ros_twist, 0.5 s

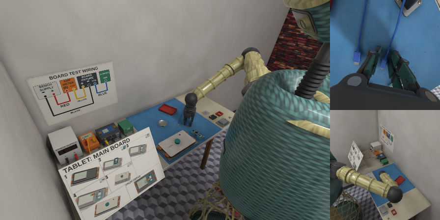R 368 -529 22, -1 -16 -99, -100 7 0, 29. Base. Camera 327 486 853, 18 -79 -59, -97 -25 4

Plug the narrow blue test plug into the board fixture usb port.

twist: {linear: {x: 0.001, y: 0.000, z: 0.001}, angular: {x: 0.00, y: 0.00, z: 0.00}}
gripper: {position: 0.000}
cmd_vel: {linear: {x: 0.000, y: 0.000}, angular: {z: 0.000}}
